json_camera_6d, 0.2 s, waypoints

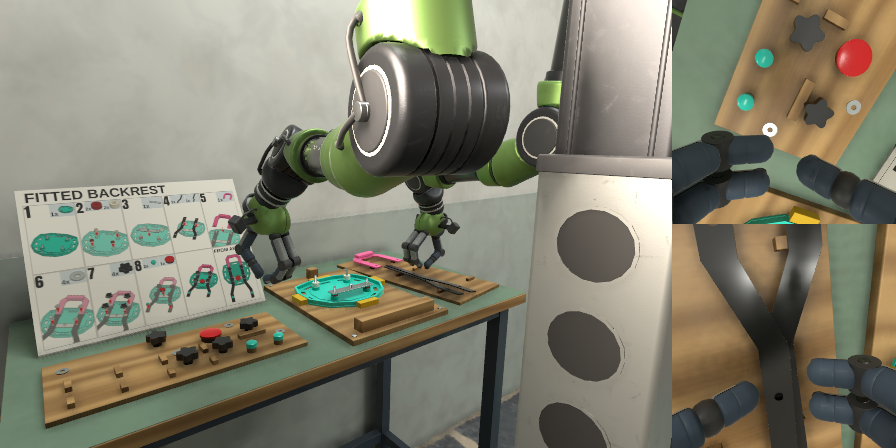R 212 110 1074, -23 97 0, -74 -17 -65, 28, tips 0 -23 128, 12 22 130, -12 22 130. L -124 99 757, -5 97 23, -82 -17 54, 14, tips 0 16 130, 12 -15 130, -12 -15 130. Base. Camera 355, 0 -98 -19
{"right": {"position": [0.212, 0.110, 1.074], "rotation": [0.633, 0.149, -0.759, -0.740, -0.169, -0.651], "gripper": 0.028, "thumb": [0.000, -0.023, 0.128], "index": [0.012, 0.022, 0.130], "middle": [-0.012, 0.022, 0.130]}, "left": {"position": [-0.124, 0.099, 0.757], "rotation": [-0.568, 0.158, -0.808, -0.821, -0.169, 0.545], "gripper": 0.014, "thumb": [0.000, 0.016, 0.130], "index": [0.012, -0.015, 0.130], "middle": [-0.012, -0.015, 0.130]}, "base": [0.000, 0.000, 0.000]}

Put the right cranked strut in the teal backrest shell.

{"right": {"position": [0.211, 0.111, 1.074], "rotation": [0.634, 0.149, -0.759, -0.740, -0.168, -0.651], "gripper": 0.030, "thumb": [0.000, -0.025, 0.130], "index": [0.012, 0.023, 0.130], "middle": [-0.012, 0.023, 0.131]}, "left": {"position": [-0.124, 0.098, 0.757], "rotation": [-0.568, 0.158, -0.808, -0.822, -0.169, 0.544], "gripper": 0.014, "thumb": [0.000, 0.016, 0.129], "index": [0.012, -0.015, 0.130], "middle": [-0.012, -0.015, 0.130]}, "base": [0.000, 0.000, 0.000]}
